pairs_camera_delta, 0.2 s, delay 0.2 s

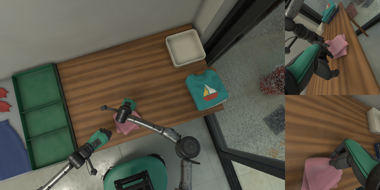R -95 87 1111, -7 46 89, 24 -86 46, 0, tips 9 35 125, 17 50 125, 7 45 63, -10 43 56, -22 42 51. L -207 220 1052, -3 -14 99, -84 54 5, 27, tips 15 -18 124, 15 -76 125, 7 -43 74, -10 -41 66, -22 -39 60. Base. Camera 1164, 0 -17 -99

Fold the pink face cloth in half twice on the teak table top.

R: position x=+0 y=+0 z=+0 thumb thumb_x=+7 thumb_y=+14 thumb_z=-3 index index_x=+2 index_y=-12 index_z=-4 middle middle_x=+0 middle_y=+0 middle_z=+0 ring ring_x=+0 ring_y=+0 ring_z=+0 little little_x=+1 little_y=-1 little_z=+1 | L: position x=+52 y=+4 z=+13 rotation rx=+5.4 ry=-3.8 rz=-3.5 thumb thumb_x=+0 thumb_y=+0 thumb_z=+0 index index_x=+0 index_y=+0 index_z=+0 middle middle_x=+0 middle_y=+0 middle_z=+0 ring ring_x=+0 ring_y=+0 ring_z=-1 little little_x=+0 little_y=+0 little_z=+0 | base forward=+0 left=+0 turn_left=+0.0
